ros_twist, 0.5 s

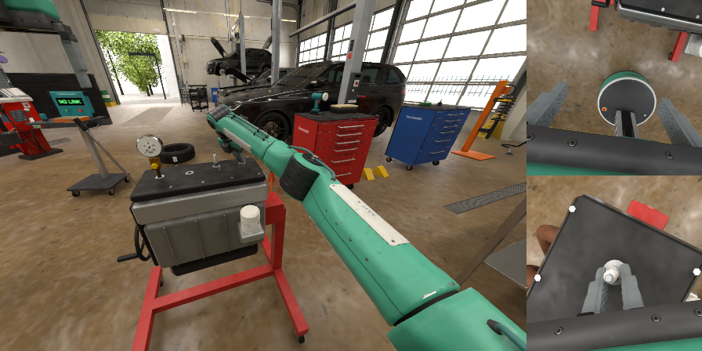R 847 -161 37, 26 -35 -90, -80 -60 0, 16. L 614 237 336, 0 0 -100, 0 -100 0, 110. Camera 142 -28 335, 84 -28 -47, -32 -95 0

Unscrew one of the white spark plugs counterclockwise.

right_twist: {linear: {x: -0.005, y: -0.001, z: 0.002}, angular: {x: 0.00, y: 0.01, z: 0.60}}
right_gripper: {position: 0.000}
left_twist: {linear: {x: 0.000, y: 0.001, z: 0.000}, angular: {x: 0.00, y: 0.00, z: 0.00}}
left_gripper: {position: 0.110}
